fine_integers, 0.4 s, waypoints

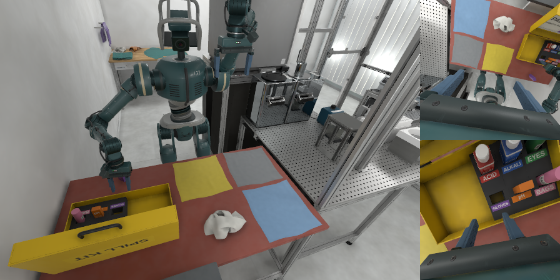R 469 -377 138, 21 -4 -98, -15 -99 0, 54. L 446 111 606, 0 0 -100, 0 -100 0, 110. Base. Camera 1117 -199 843, -75 26 -60, 30 95 4
46886,-37716,13819,30947,-2298,3338,5400,44557,11082,60633,31413,23,11,11000,0,0,0

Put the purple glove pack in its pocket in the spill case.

39143,-38735,13162,29905,-7304,3195,5700,44536,11116,60638,31411,28,14,11000,0,0,0
